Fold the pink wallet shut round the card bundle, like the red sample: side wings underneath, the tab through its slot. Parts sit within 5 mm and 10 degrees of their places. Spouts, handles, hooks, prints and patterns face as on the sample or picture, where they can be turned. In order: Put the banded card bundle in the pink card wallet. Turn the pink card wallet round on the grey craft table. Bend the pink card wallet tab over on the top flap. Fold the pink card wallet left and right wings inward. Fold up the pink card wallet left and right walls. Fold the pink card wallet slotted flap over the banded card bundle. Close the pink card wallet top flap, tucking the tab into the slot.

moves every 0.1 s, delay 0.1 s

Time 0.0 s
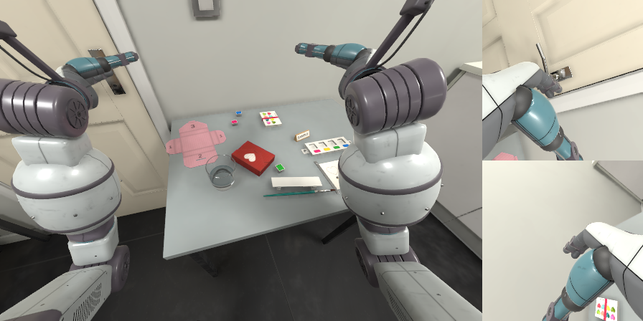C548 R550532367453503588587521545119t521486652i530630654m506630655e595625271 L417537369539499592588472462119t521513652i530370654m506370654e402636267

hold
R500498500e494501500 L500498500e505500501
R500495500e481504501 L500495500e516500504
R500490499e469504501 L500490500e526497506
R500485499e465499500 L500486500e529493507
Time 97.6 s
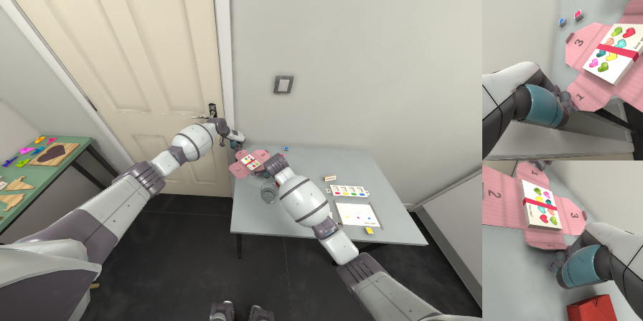C548 R542687382519598493504506600000t547578627i530553579m507550580e590647262 L493680437490597520406498466000t547422627i530447579m508450580e417611324

Rt498504498 L505495492
L507497492
Rt498505497 L507498492
L508499492t499498499
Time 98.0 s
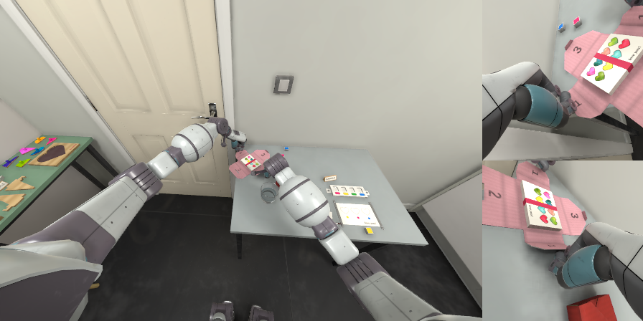C548 R542687382518598493504506600000t547579627i530553579m507550580e590647262 L495678434490597520406498466000t547422627i530447579m508450580e415612323

L506501493
Rt498505496 L501509499
L495517506
L494520508
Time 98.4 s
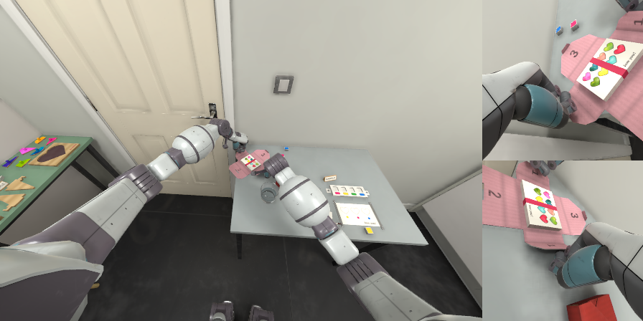C548 R542687382519598493504506600000t547579627i530553579m507550580e590647262 L496680433490597520406498466000t547422627i530447579m508450580e415613322

L496514506
L497507503
Lt499497499
Rt498503498 Lt499497499
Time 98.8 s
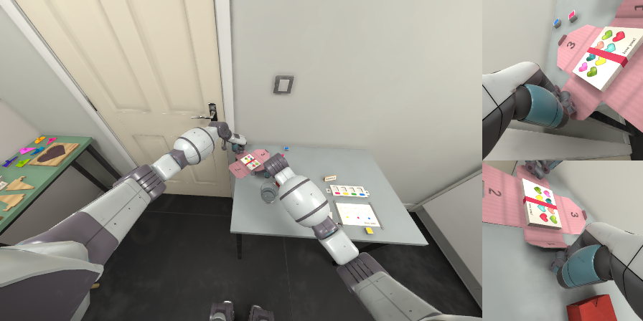C548 R542687382519598493504506600000t547579626i530553579m507550580e590647262 L495684435491597520406498466000t547422626i530447579m508450580e417614322

Rt499501499i500500501
L500502500t498497499
L500498500
L499491501
Rt499502499 L497485505t498496498
Rt499503499 L494484509t499497498
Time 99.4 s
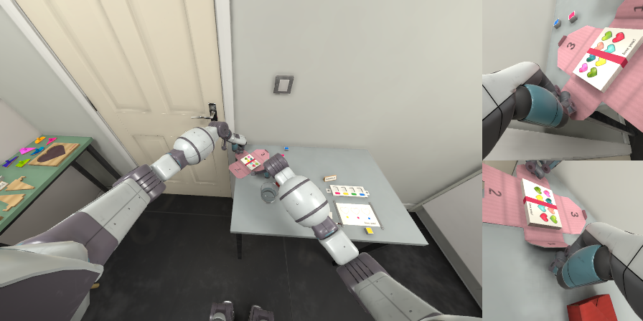C548 R542687381519598493504506600000t547579626i530554579m507550580e590647262 L495683434490597520406498466000t547422627i530447579m508450580e417613322

Rt499502499 L492490511t499498499
Rt500501499 L490498513
L490504513
Rt499502499 L493508510
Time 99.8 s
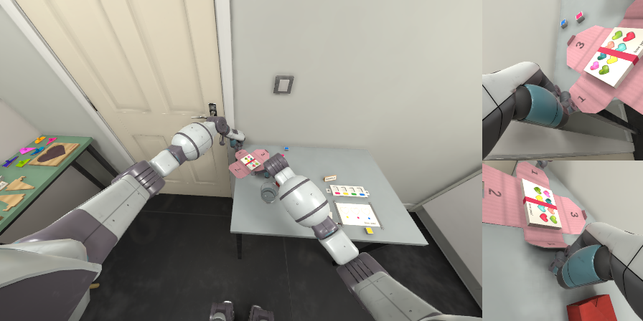C548 R542687382519598493504506600000t547579627i530554580m507550580e590647262 L492679439490597520406498466000t547422628i530447579m508450580e417611324

Ri500499500 L496508505t499498498
hold
Rt499503499
Rt498503498 L500500500
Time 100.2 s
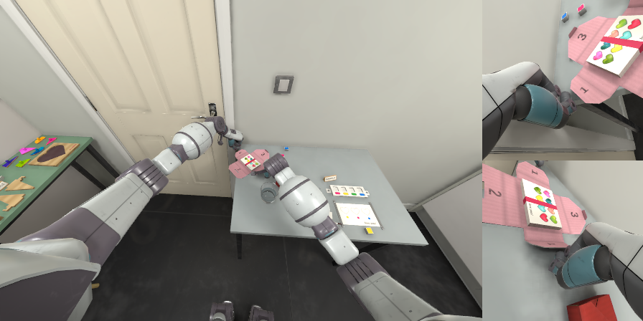C548 R542687381519598493504506600000t547579627i530553579m507550580e590647262 L490681441490597520406498466000t547422627i530447579m508450580e420610325

hold
Le498497501
Rt498504498 L502502497
L503502494
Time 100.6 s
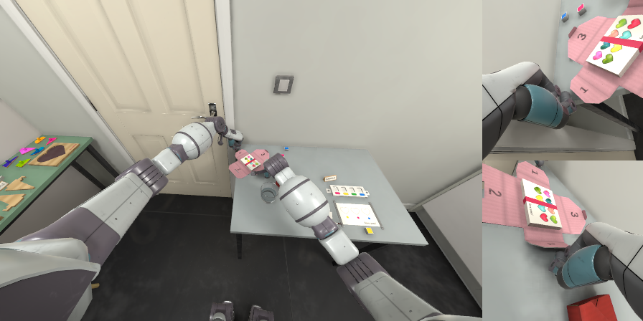C548 R542687382519598493504506600000t547579626i530553579m507550580e590647262 L490681441490597520406498466000t547422627i530447579m508450580e419610325

Rt499502499 L504503492
L504500494
L505498495
L505499494
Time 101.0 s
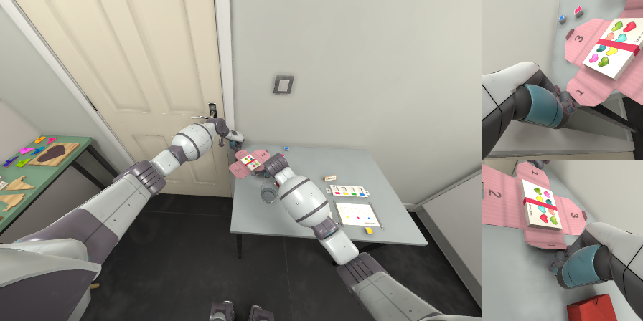C548 R542687382519598493504506600000t547579627i530553579m507550580e590647262 L491682439490597521406498466000t547422627i530447579m508450580e418611324

Rt499503498 L505499493
Rt500501499 L505499492t500497498
R499502500499500499500 L504500494
R499502501 L503502497t500496498
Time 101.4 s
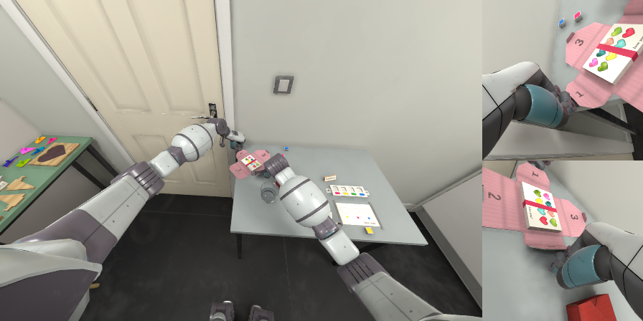C548 R542687382518598494504506600000t547578627i530553579m507550580e590647262 L493680437491597520406498465000t546422627i530447579m508450580e416611324

hold
Ri500499501
Lt500496498
Lt500495498
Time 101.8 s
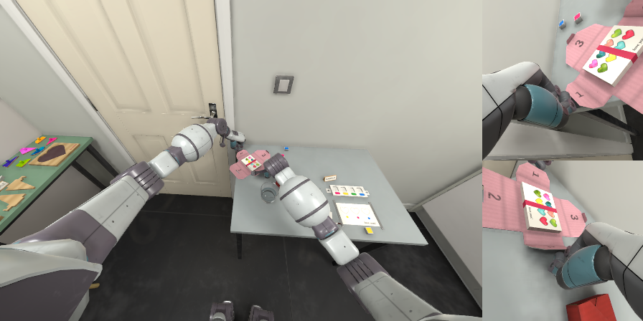C548 R542687382519598493505506600000t548577627i530552579m507550580e590647262 L493680437491598520406499465000t546422626i530447579m508450580e416611324

Ri501500501 L502502499
L503500498
L504499497t500495498
L505499495
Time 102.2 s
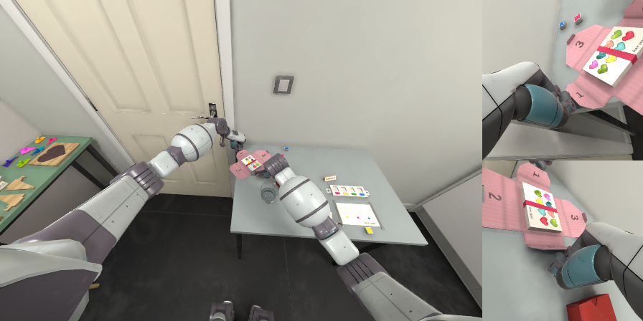C548 R542687382519598493504506600000t548577627i530552579m507550580e590647262 L493679436491598520406499465000t546421627i530447579m508450580e416611324

L507499493t500495497
L508500492
Ri500500501 L508502491i500500501
L507503491
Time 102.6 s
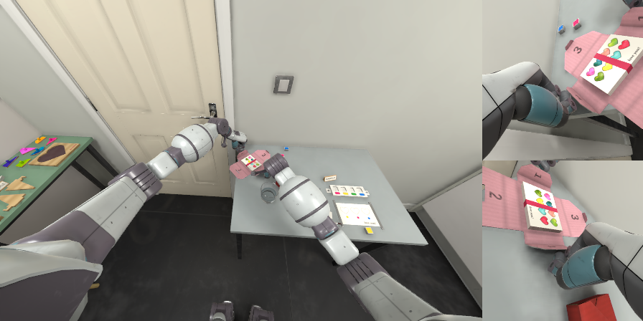C548 R542687382519598493504506600000t548577627i531552579m507550580e590647262 L496678434491598520406498466000t547421627i530447579m508450580e415612323

Rt498503499 L506502492t499495497
Rt498504499 L506503492i500501500
Rt498504498 L505503493
Rt498504498 Lt499495496
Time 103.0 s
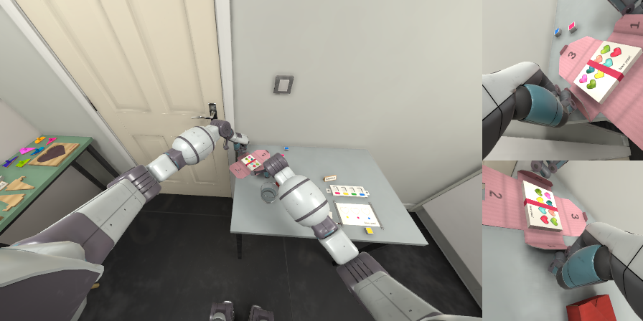C548 R542687382519598493504506600000t548578628i530552580m507550580e590647262 L498679430490597520406498466000t547420627i530446580m508450580e414613321

Rt498505497i499500501 Lt498495496
hold
Rt497505497
hold
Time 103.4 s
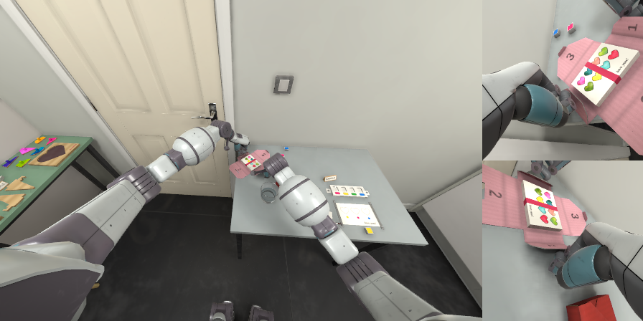C548 R542687382519598493504507600000t547579627i529553580m507550580e590646262 L498679429490597520406498466000t547420626i530446579m508450580e413614321

Rt498505496 L500501500t498496496i500501500
Rt498505496 Li499500500
R500500499 L497503504
R499498498t499502498 L494504507
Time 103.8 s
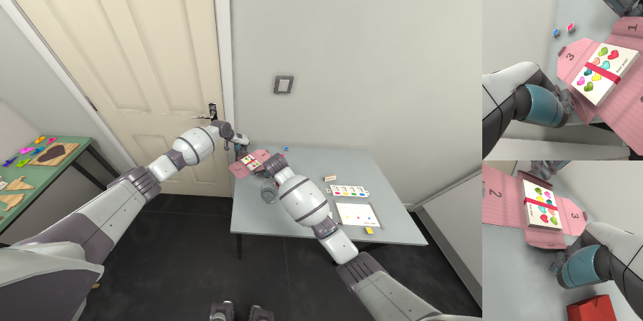C548 R542687382519598493504507600000t547579627i529553580m507550580e590647262 L498679430490597520406498466000t547420626i529446579m508450580e413614321

R498495497t500501499 L492507510t499498498
R497494498500501500500t500500499i501500500 L492509510t500501500i501500500
R494494502500503500500i500501500 L494511508
R491494506500505500500 L496511506t500501500i500501500
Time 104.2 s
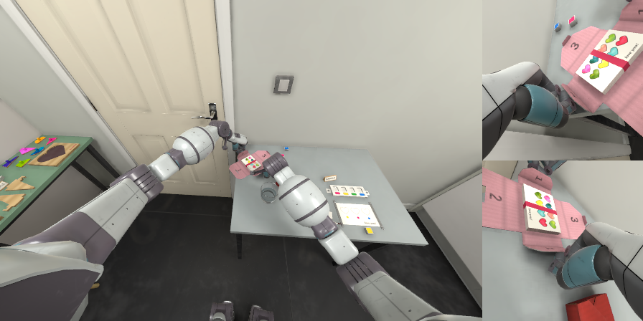C548 R541685381519598492505507600000t547578627i530553580m507550580e590647262 L495682433490598520406498466000t547421626i529445579m508450580e415613322

R490493509500507499500e486499513 L497508504i500501500
R490494509500508499500i500499500
R490496509500508499500t499502499 Lt500499500
R489497509501507500500t499503499 Li500501501
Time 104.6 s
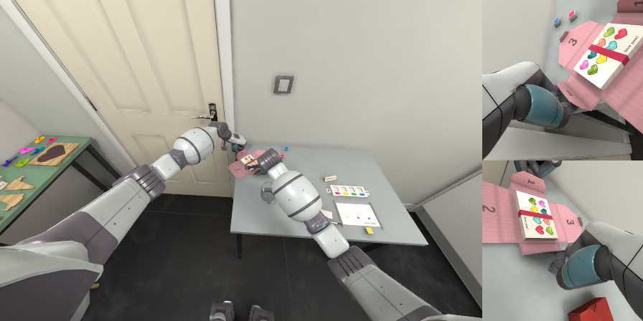C548 R537682384519598491515506599000t547578627i529553579m507550580e584646266 L494684435490597520406498466000t547422626i529446579m508450580e417613322

R491499510t499504499i501499500 Lt500498500
R493501509
R498503502500500499500t499505498 Lt499497499i501501500
R504505494t499505497 Lt499496499
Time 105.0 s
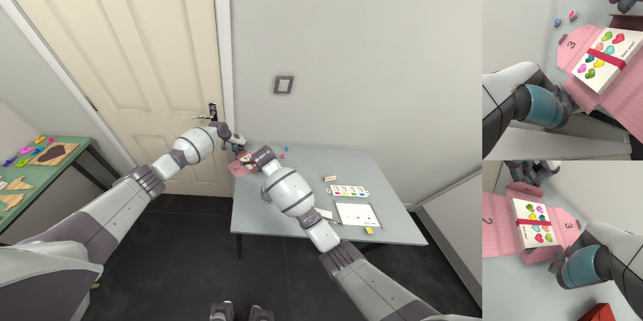C548 R534682388519598490520506598000t547578628i530553579m507550580e579646270 L494684435490597520406498466000t547422627i529447579m508450580e417613322

R507506490t498505496
R509508490t498505496
R507511492t498506496 Lt498496498
R504511495t499504497 L500502501
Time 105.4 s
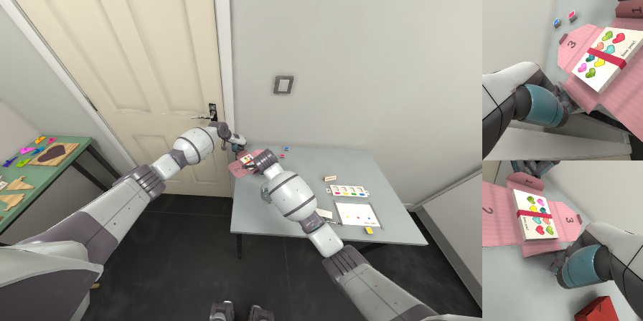C548 R537685384519598491520506598000t547579627i530553579m507550580e581647267 L494684435491597520406498466000t547421627i530447579m508450580e417613322

R501507498t499502499 Lt498495497
Rt499501499 Lt498496497
Rt499501499i499499501 Lt498496497
Lt498496497
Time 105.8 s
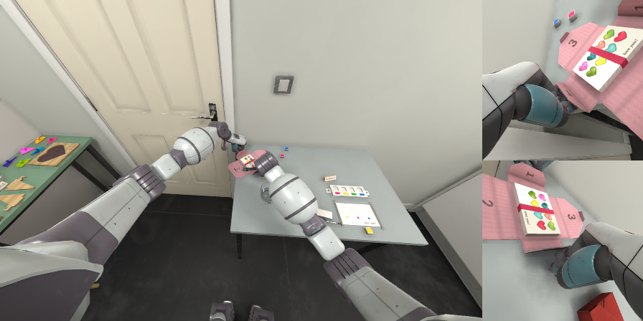C548 R537687383519598491520505598000t547578627i530553579m507550580e582648265 L494685435491597520406498466000t547421627i530447579m508450580e417613322

Rt499502498 Lt498496497i499500500
hold
R499500501500502500500t499503498 L501500500
R496498503500505500500i501499500 L503498501500501500500t498496497
R493496504500505500500t498504498 L505496500
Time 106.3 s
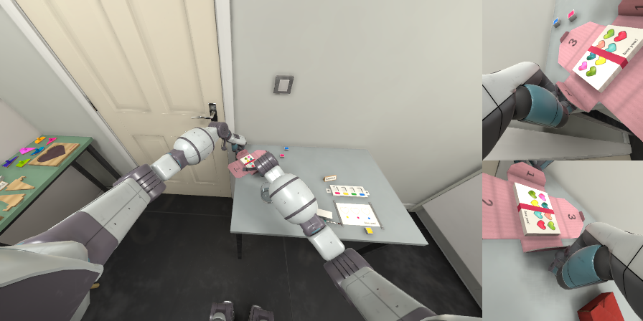C548 R537687383519598490521505598000t547578626i529553580m507550580e581648265 L494685435491597520406498466000t547421626i529446579m508450580e417613322

R493494505500503500500t499502499 L505493498500501500500
R496493506 L504493495
R497493506i500500501 L504493494499501500500
R496493507501499501500 L505494493498501499500t499495497
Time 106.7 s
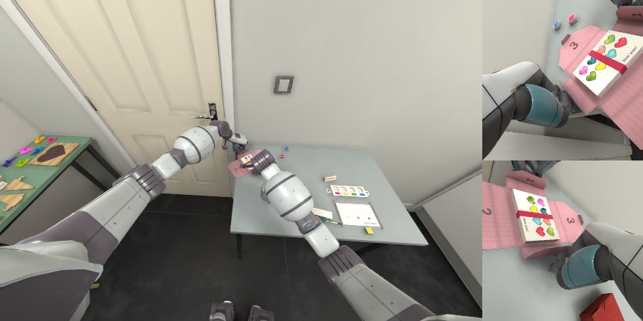C548 R535685385518598490525505597000t547578627i530552579m507550580e578648267 L496682434491597520406498467000t546421626i529446579m508450580e417613322

R495495507502499502500t499504498 L505495493497501498500
R495496508503499502500t499505497 L505498492497501498500
R495498508503499502500t499505497 L505499492497502498500
R496499508502499501500t499505497i500499500 L505500493
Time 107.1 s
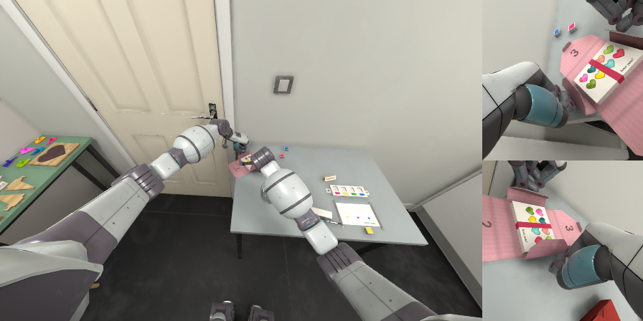C548 R533683388516598492524504597000t547578627i530553580m507550580e577647269 L498680432493598517405499468000t546420626i529446579m508450580e416613322

R496498507502499501500 L505498494498501499500i500500501
R497496505502499501500t499505496i499500500 L504496495498501499500
R499492502502499502500i499500500e506498501 L501491498498501499500
R499490502i500500501 L501490498i499500500
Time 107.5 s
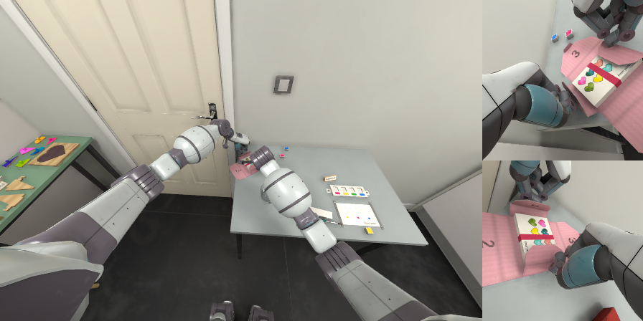C548 R531682390515599495523501597000t547579627i530553579m507550580e576647270 L500679428495599515405500470000t546420626i529445579m508450580e416613322

R496493506t499502498i500499500 L504493495499500499500t500500499i499500500
R493501509t500501499 L507501490t501501500
R492506511i500499500e498495511 L507506489t501501500
R494507510t500501499e502494510 L506507491
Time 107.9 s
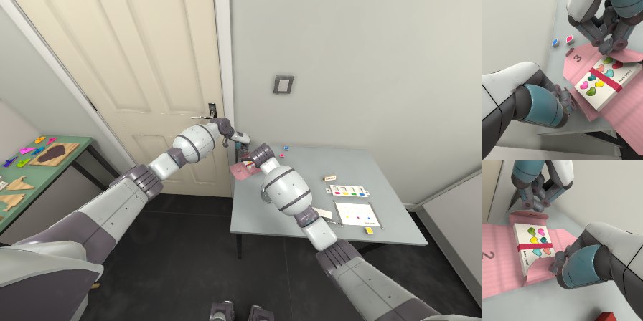C548 R530679393514599496522500597000t547579627i529553579m507550580e576646272 L501677427496599513405500470000t547421626i528445579m508450580e415613322

R497508506 L504508494i501501500
R501507500t499502499 L501508500t499499499
R504505494 L496506505t499498499
R506500491 L495500508t499499499i500501500
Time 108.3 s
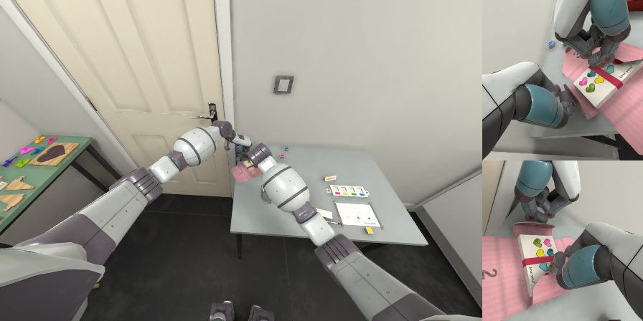C548 R529682395514599496522501597000t547578627i529553579m507550580e576645274 L503680424496599513405500470000t547422627i529446579m508450580e415615320

R505492493 L495491508
R504485494501498501500 L495485507e496490507
R506481493501494502500 L493481509t499498500i501502500
R508479493501490504500 L489482510
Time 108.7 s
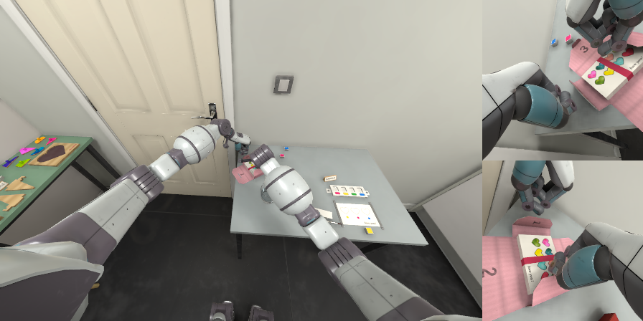C548 R530680392513599497522500598000t547578627i529553579m507550580e579645272 L501677427496599513405500470000t547422626i529446579m508450580e415613322

R506480497501488506500 L486486508
R504483502502487507500 L482494505500499500500
R502486505502486506500 L480498504
R501487507503486506500 L479501503500499500500
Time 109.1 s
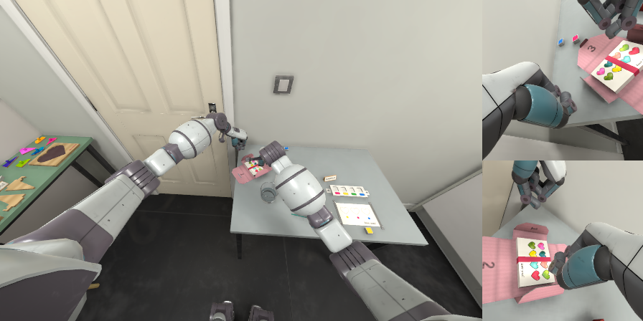C548 R532672391507600501507499600000t547578627i529553579m507550580e587644270 L496672430496599514405500470000t547422628i530447579m508450580e412610323

R498489508503487506500 L481503502
R499493507502490505500 L486504501
L493503501
L498500501
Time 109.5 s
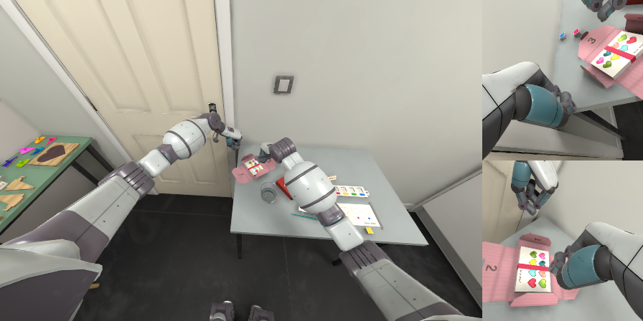C548 R532667394499600505489495599000t547578627i529553579m507550580e593641270 L488672431496599514405500469000t547422628i530447579m508450580e409610322

hold
hold
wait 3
R499500499 L500499500
hold
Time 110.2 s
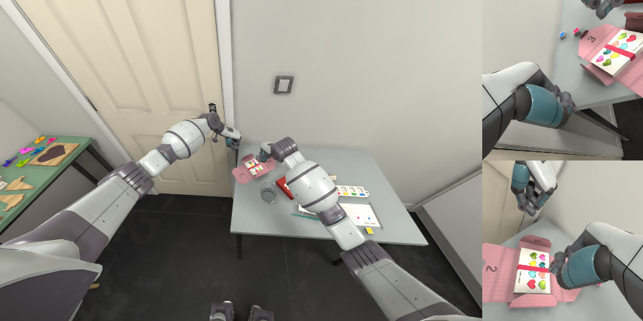C548 R532667394498600505488495599000t547578627i529553579m507550580e594641270 L488672431496599514405500469000t547422628i530447579m508450580e409610322

hold
hold
Rt499502499i501499501
Rt500494507i500497512m500501506
Rt497461526i502518548m500511533
